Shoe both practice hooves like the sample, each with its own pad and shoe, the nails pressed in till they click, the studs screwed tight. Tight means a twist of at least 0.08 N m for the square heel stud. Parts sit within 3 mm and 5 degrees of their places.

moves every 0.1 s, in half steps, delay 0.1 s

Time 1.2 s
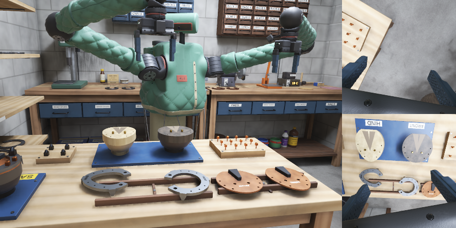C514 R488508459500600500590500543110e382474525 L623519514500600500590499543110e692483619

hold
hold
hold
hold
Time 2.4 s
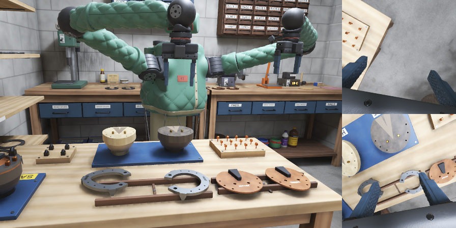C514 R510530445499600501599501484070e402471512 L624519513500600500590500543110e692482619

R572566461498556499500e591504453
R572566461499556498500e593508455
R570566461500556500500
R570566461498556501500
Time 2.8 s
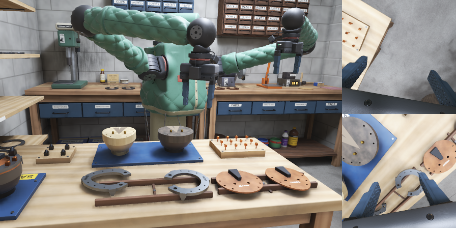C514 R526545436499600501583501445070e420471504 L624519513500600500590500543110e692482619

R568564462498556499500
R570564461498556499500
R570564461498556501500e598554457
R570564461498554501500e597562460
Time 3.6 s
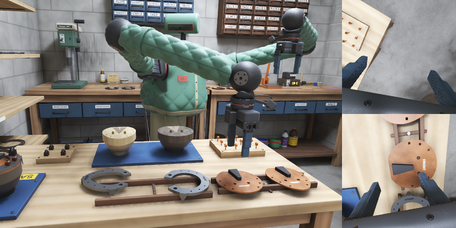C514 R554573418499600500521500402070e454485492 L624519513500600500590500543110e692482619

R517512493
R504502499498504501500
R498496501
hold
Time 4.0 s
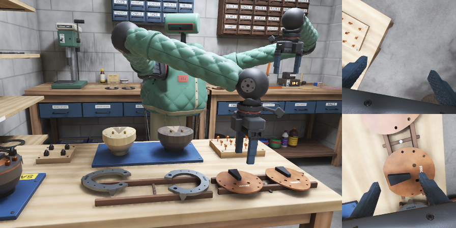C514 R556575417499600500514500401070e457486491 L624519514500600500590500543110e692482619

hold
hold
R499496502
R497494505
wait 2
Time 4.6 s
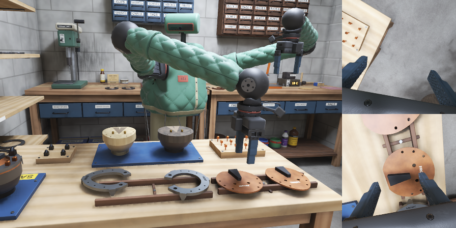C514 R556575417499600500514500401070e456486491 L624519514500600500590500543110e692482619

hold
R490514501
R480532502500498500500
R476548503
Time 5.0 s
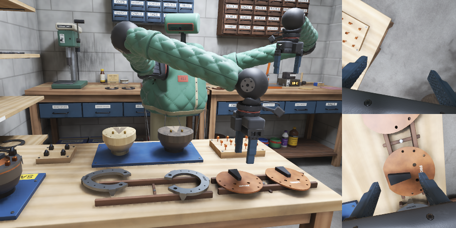C514 R555577418499600500514500401070e455488491 L624519514500600500590500543110e692482619

R478554502499498498500
R486546502e516536489
R494534502e524528491
R501514504
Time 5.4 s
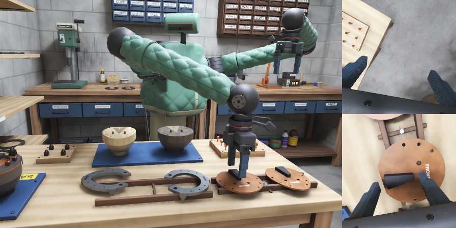C514 R551588417500600500516500401070e454492490 L624519513500600500590500543110e692482619

R501502504
hold
R499496502500500500479
hold
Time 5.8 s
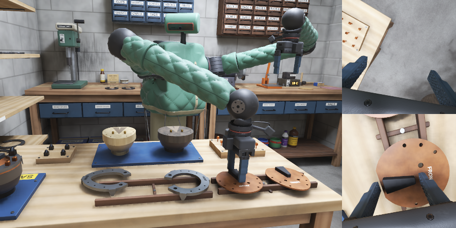C514 R551590418500600500516500401070e454492490 L624519514500600500590500543110e692482619

hold
hold
hold
hold
R499496502500500500493
R499496502500500500504
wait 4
R497468503
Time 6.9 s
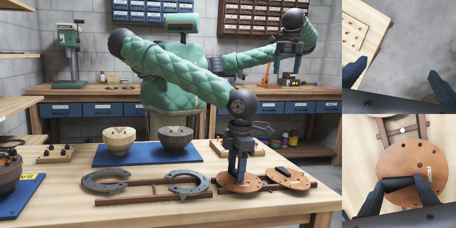C514 R551590418500600500516500401053e453492490 L624519513500600500590500543110e692482619

R492440509
R470424525
R446428543
R429434556
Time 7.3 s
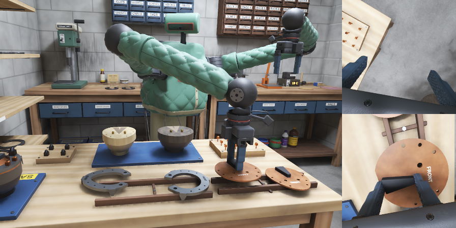C514 R547578421500600499516499401053e443485493 L624519513500600500590500543110e692482619

R422442562502502501500e416496518
R422448560e416504520
R422448560
R428448560
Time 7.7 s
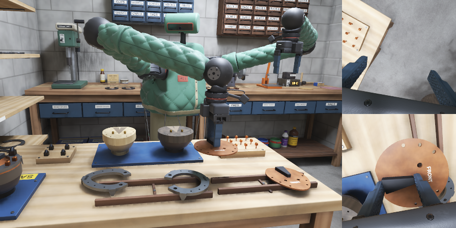C514 R531567434500600500515500401053e422481500 L624519514500600500590500543110e692482619

R433450557500502500500
R450462543
R465474529
R484488515
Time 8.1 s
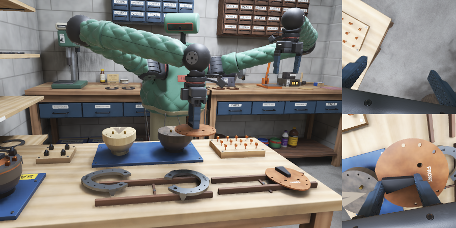C514 R518558444501600500514500401053e407480506 L624519514500600500590500543110e692482619

hold
hold
R501496504
R499494504
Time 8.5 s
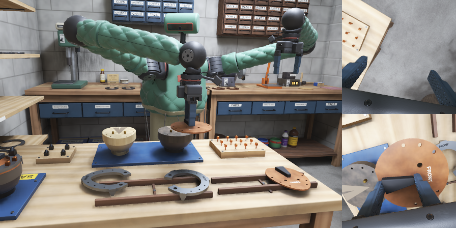C514 R517557445500600500514500401053e407480506 L624519513500600500590500543110e692482619

hold
R501494504
R501494504
R501494504
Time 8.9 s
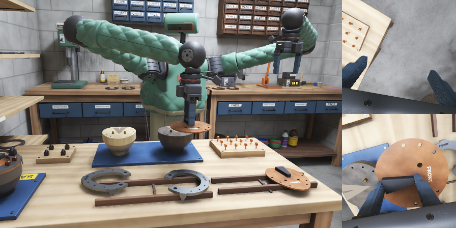C514 R516557445500600500514500401053e407480507 L624519513500600500590500543110e692482619

hold
hold
R492502529e500500500
R481508557e480502510
R469512582e461510517
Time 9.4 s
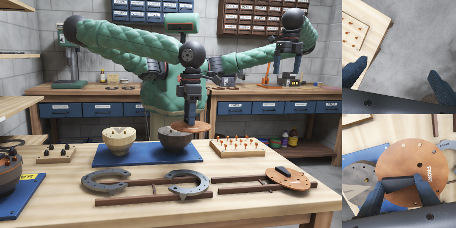C514 R515558449500600500514500401053e403480509 L624519513500600500590500543110e692482619

R463516596500498500500e452520520
R463518594e452546514
R468518584e456546513
R476520563e475530507
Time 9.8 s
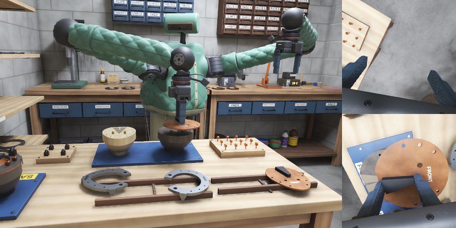C514 R508562468500600499515499401053e390487514 L624519514500600500590500543110e692482619

R485518544
R496508522
hold
R501496504
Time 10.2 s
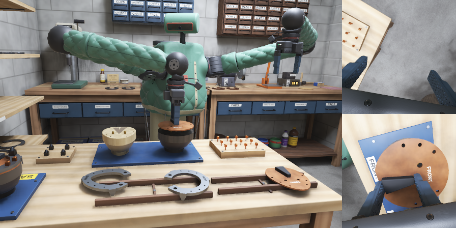C514 R505565476500600500515500401053e387489516 L624519513500600500590500543110e692482619

hold
hold
hold
R501498502
R502498499
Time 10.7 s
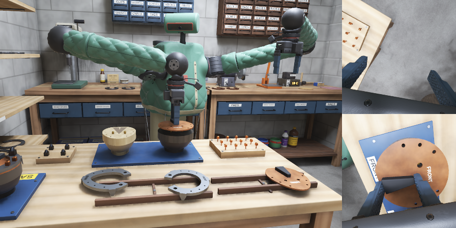C514 R505566476500600500515500401053e386489516 L624519513500600500590500543110e692482619

hold
hold
hold
R499498504
R499502504500498500500
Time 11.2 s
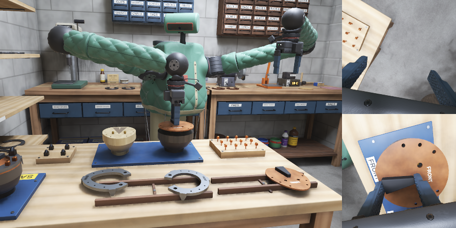C514 R505566475500600500515500401053e387489516 L624519513500600500590500543110e692482619

R501504504
R501502502
R501502502
R501502502
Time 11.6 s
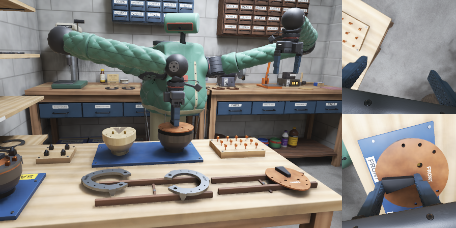C514 R505567475500600500516500401053e387490515 L624519513500600500590500543110e692482619

R501502504
R501500504
R501502504
R501504502
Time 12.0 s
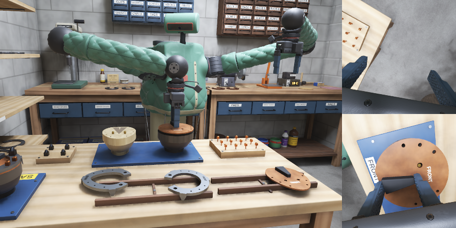C514 R505568475500600500516500401053e387490515 L624519513500600500590500543110e692482619

R501508502
R501510502
R501496502500500500500
hold
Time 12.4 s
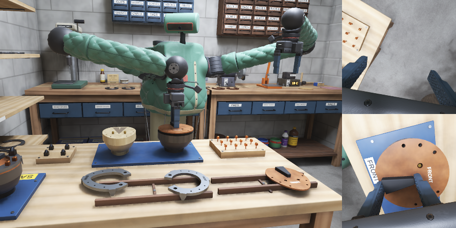C514 R505569475500600499516499401053e386491515 L624519513500600500590500543110e692482618

hold
hold
hold
hold
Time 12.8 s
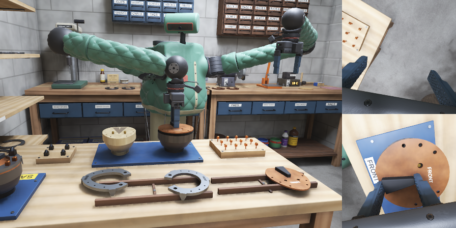C514 R505568475500600499516499401053e386490515 L624519513500600500590500543110e692482619

R501496504501500502500
R501498504502500501500
R501502504
R501506502
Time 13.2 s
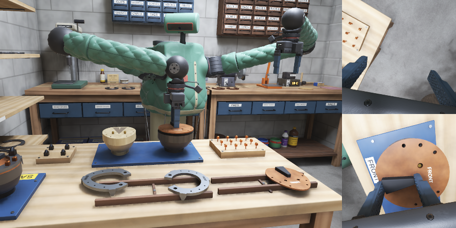C514 R505569476500600500516500401053e387490515 L624519513500600500590500543110e692482619

R499510502
hold
hold
hold
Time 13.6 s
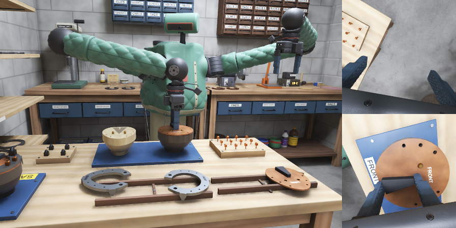C514 R505570475500600501516501401053e387491515 L624519513500600500590500543110e692482618

hold
R501498504500500500513
hold
hold
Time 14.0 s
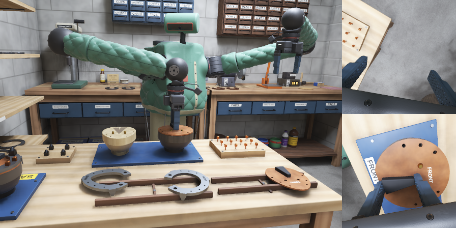C514 R505570476500600501516501401065e387491515 L624519513500600500590500543110e692482619

hold
R502492501
R510472497
R523456491
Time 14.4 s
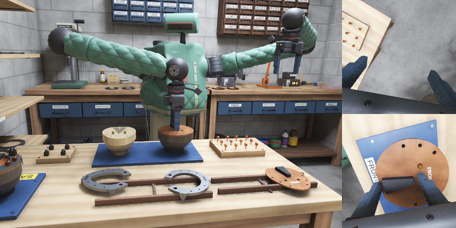C514 R506568475500600501516501401066e388490515 L624519513500600500590500543110e692482619

R551464475e561472468
R578482461498500501504e592472451
R593492453e605476447
R596498452e610486448
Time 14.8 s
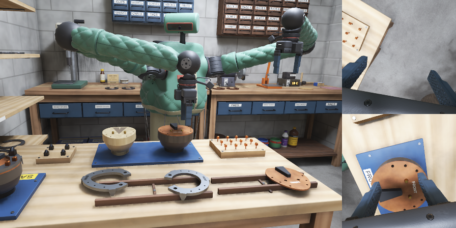C514 R520564467499600501516501401067e403484507 L624519513500600500590500543110e692482619

R593500453e609494452
R591502453e610498456
R589508456e609504460
R592510453e614512461
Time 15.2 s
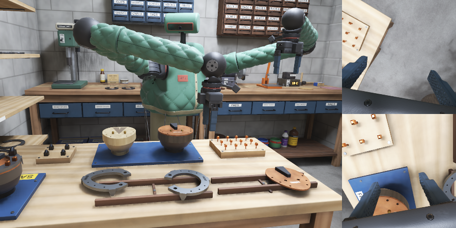C514 R540565456499600501516501401070e424482498 L624519513500600500590500543110e692482619

R592512453e615518465
R591512453e614520469
R591514453e615526473
R590512451e619526478
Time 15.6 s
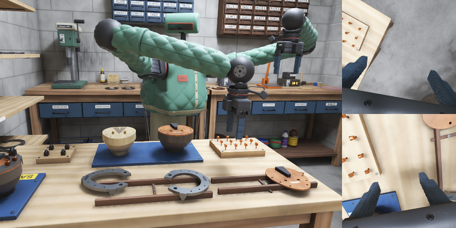C514 R560569445499600501516501401070e446485492 L624519513500600500590500543110e692482619

R590512451
R589512454
R589512454
R588512452
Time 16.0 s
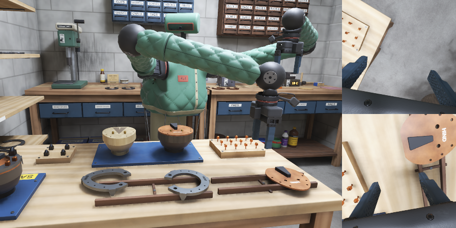C514 R580572434499600501516501401070e469490490 L624519514500600500590500543110e692482619

R581510456
R570508461
R552506471
R530502481
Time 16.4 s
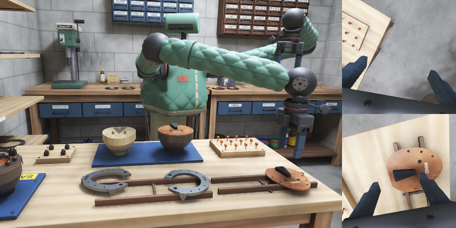C514 R596575425499600501516501401070e489497491 L625519514500600500590500543110e692482619

R510500493
hold
R496496499
hold
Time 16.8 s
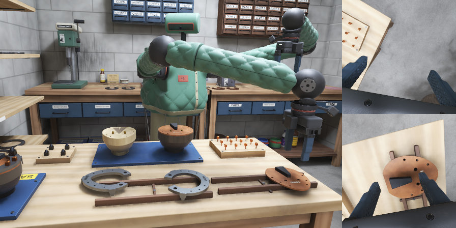C514 R598575424499600501516501401070e491498491 L624519514500600500590500543110e692482619

R496500501
R485514500
R471530500e501526496
R465546500e496530495
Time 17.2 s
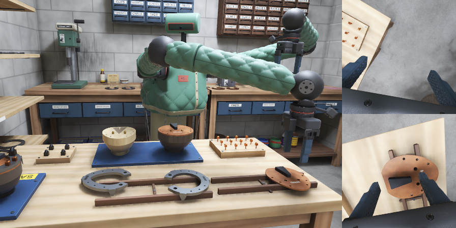C514 R595579424499600500516500401070e489498490 L625519514500600500590500543110e692482619

R469552501
R479548500
R490540501
R496518501
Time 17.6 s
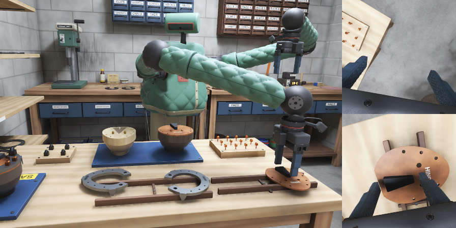C514 R591589424500600500516501401070e486503489 L624519514500600500590500543110e692482619

hold
R497496503
R497496503500498500479
hold
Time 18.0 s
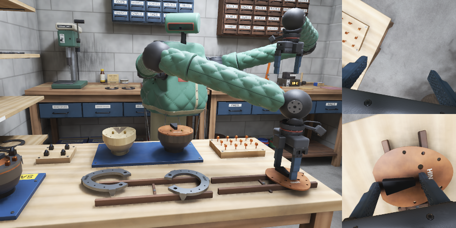C514 R591590424499600500516500401070e485503489 L624519514500600500590500543110e692482619

R498498501
hold
R498498501500502500493
hold
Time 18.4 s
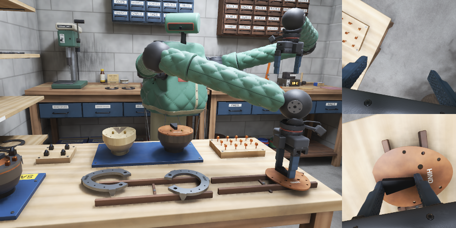C514 R591590424499600501516501401053e486503489 L624519514500600500590500543110e692482619

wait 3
R497498503
R494498502
R492500502
hold
hold
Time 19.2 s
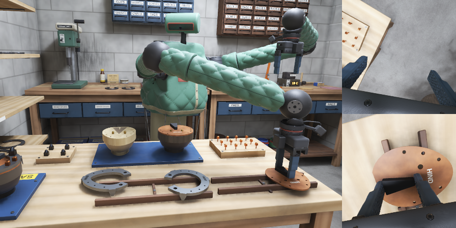C514 R591590424499600500516501401053e485503489 L624519514500600500590500543110e692482619

R490474501
R480450502
R447446505
R415456510
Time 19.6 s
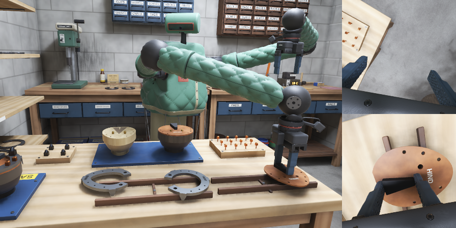C514 R588584424499600500516501401053e479499489 L624519513500600500590500543110e692482619

R397466511
R395472512e417486501
R395478511e420492502
R395476509e418496505
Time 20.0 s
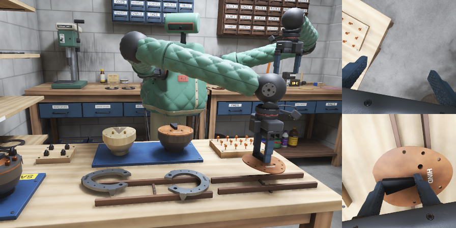C514 R567578426500600500516500401053e456493489 L624519514500600500590500543110e692482619

R399476510e423496508
R395474511e418494513
R398476513e425500513
R397476511e427504515
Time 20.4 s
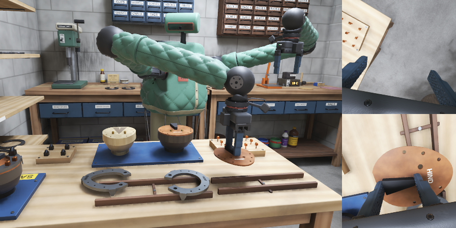C514 R544573428500600500516500401053e435490493 L624519514500600500590500543110e692482619

R397476511e426502519
R398476513e429504520
R397476511e426504525
R397474511e431506526
